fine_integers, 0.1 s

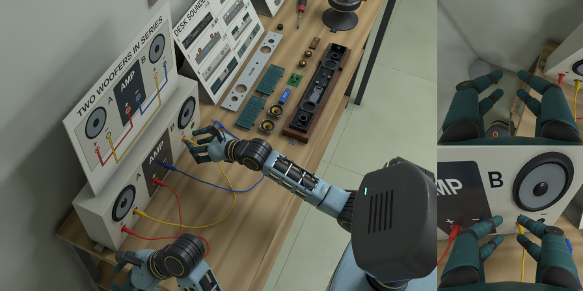R 627 -306 112, 91 -3 -41, -4 -100 0, 22, tips 19 -19 131, 19 19 131, -19 19 131, -19 -20 131. L 533 153 197, 61 28 -74, 42 -91 0, 22, tips 19 19 131, 19 -20 131, -19 -19 131, -19 19 131. Base. Camera 142 387 1266, 29 -50 -81, -87 -49 -1
62707,-30617,11188,26175,-537,17025,2179,1858,-1898,13098,1857,1900,13092,-1857,1925,13054,-1857,-1968,13063,53321,15317,19708,-27296,-6030,-10489,2229,1857,1897,13115,1857,-1952,13084,-1857,-1940,13062,-1857,1943,13100,0,0,0

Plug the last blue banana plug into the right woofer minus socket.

62849,-36940,11089,25713,-1484,16789,2141,1858,-1885,13091,1857,1823,13082,-1857,2003,13043,-1857,-2020,13052,53311,15306,19723,-27285,-6028,-10489,2174,1856,1976,13111,1857,-1924,13084,-1857,-1973,13059,-1857,1958,13102,-18,-1,-3
